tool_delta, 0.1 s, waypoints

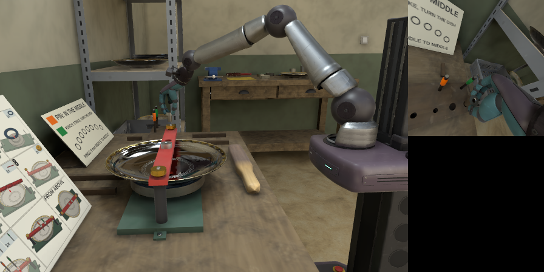R -147 240 1207, 0 100 0, -82 0 57, 20, tips 15 28 124, 23 63 125, 6 63 125, -9 41 57, -21 40 52. Base. Camera 1147, 0 28 96, 100 1 0

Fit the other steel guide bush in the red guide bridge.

R636382436500500468485t500513497i499495499m500494498r500500501l500500500 B500501500
